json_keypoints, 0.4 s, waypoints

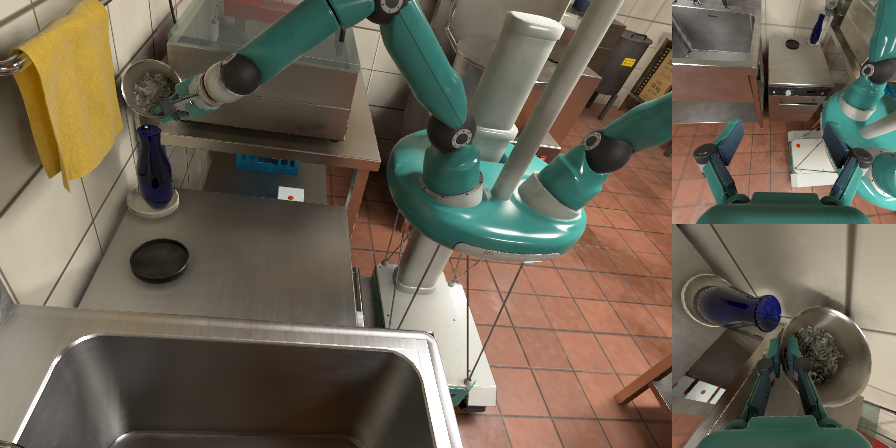R 68 -823 237, -34 -71 -62, -33 -53 78, 7. L 453 79 424, -11 -84 -54, -99 8 8, 96. Camera 897 -575 710, -74 15 -66, 4 98 17
{"right": {"points": [109.1, -738.0, 311.7, 73.0, -815.5, 226.4, 63.9, -830.0, 247.9]}, "left": {"points": [465.6, 179.2, 488.7, 394.9, 83.4, 428.8, 510.1, 74.4, 419.6]}}

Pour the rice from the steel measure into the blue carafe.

{"right": {"points": [109.9, -737.4, 311.2, 72.5, -816.9, 228.9, 65.7, -827.8, 245.0]}, "left": {"points": [465.1, 179.6, 488.9, 394.4, 83.9, 429.0, 509.7, 74.7, 419.8]}}
